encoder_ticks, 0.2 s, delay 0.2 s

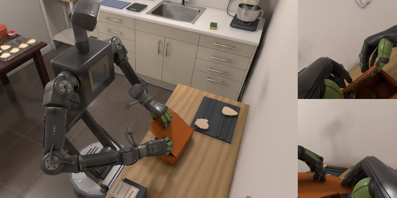R joints 37 51 -53 101 117 -14 -10, 512 -92 122, 8 86 -51, 90 16 41, 8, tips 11 34 124, 21 52 123, 4 62 125, -13 66 123, -28 65 110. L joints 29 7 -51 121 -16 -83 41, 477 -33 141, 49 -11 -87, -84 19 -50, 13, tips 16 -32 121, 21 -62 124, 4 -57 114, -13 -65 121, -27 -67 109. Torso joints 444. Base. Camera 724 -776 1012, -30 68 -66, 90 43 3
2464,2629,1447,3200,3385,1888,1932,8,11,34,124,21,52,123,4,62,125,-13,66,123,-28,65,110,2383,2128,1471,3424,1870,1109,2511,13,16,-32,121,21,-62,124,4,-57,114,-13,-65,121,-27,-67,109,444,0,0,2048

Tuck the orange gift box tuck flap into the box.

2462,2630,1458,3202,3393,1869,1930,11,11,33,124,21,54,123,4,63,125,-13,68,123,-28,67,110,2374,2137,1476,3404,1886,1127,2516,21,15,-29,122,20,-63,124,4,-68,124,-13,-66,121,-27,-67,109,444,0,0,2048
